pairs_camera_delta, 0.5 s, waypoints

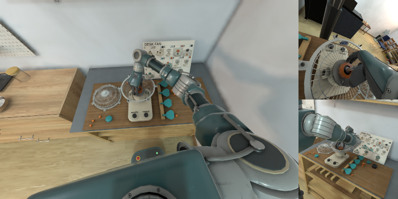R -75 -71 703, 1 49 87, -38 81 -45, 61, tips 15 9 124, 24 85 126, 6 85 126, -10 40 66, -22 39 59. Base. Head -14 60. Camera 726, 0 -49 -87

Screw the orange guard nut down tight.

position x=+2 y=-1 z=-1 rotation rx=-0.1 ry=-9.9 rz=-18.5 thumb thumb_x=+0 thumb_y=+0 thumb_z=+0 index index_x=+0 index_y=+0 index_z=+0 middle middle_x=+0 middle_y=+0 middle_z=+0 ring ring_x=+0 ring_y=+0 ring_z=+0 little little_x=+0 little_y=+0 little_z=+0 | base forward=+0 left=+0 turn_left=+0.0
